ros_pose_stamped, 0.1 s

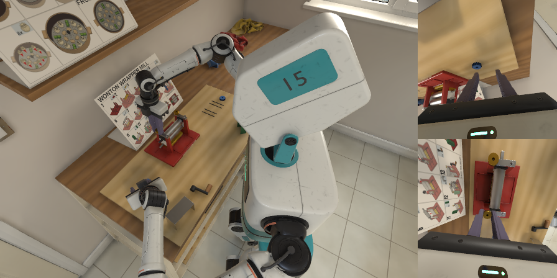R 519 -257 1008, 0 0 -100, -89 46 0, 24. L 538 -15 939, 49 -51 -71, 72 69 0, 50. Base. Camera 214 401 1773, 8 -64 -77, -99 -12 0
right_pose: {position: {x: 0.5190, y: -0.2575, z: 1.0084}, orientation: {x: -0.522, y: 0.853, z: 0.001, w: 0.002}}
right_gripper: {position: 0.0236}
left_pose: {position: {x: 0.5382, y: -0.0150, z: 0.9389}, orientation: {x: 0.364, y: 0.849, z: -0.149, w: 0.353}}
left_gripper: {position: 0.0499}
base: {forward: 0.0000, left: 0.0000, turn_left: 0.000}

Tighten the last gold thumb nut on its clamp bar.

right_pose: {position: {x: 0.5189, y: -0.2566, z: 1.0085}, orientation: {x: -0.321, y: 0.947, z: 0.000, w: 0.002}}
right_gripper: {position: 0.0154}
left_pose: {position: {x: 0.5382, y: -0.0148, z: 0.9388}, orientation: {x: 0.363, y: 0.849, z: -0.149, w: 0.353}}
